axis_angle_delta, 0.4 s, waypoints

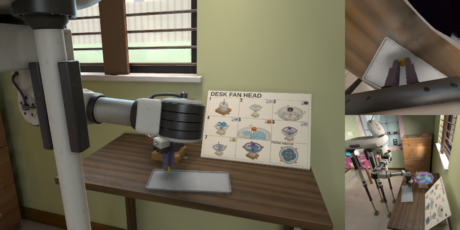R 563 -209 800, 5 8 -100, 84 -54 0, 14. Base. Camera -284 -505 1234, 92 30 -26, 30 -95 -2

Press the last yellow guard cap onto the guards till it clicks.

position: 1.3 -0.1 15.2; rotation: 0.08 0.20 -0.98 1.3; gripper: 0.0
base: 0.0 0.0 0.0
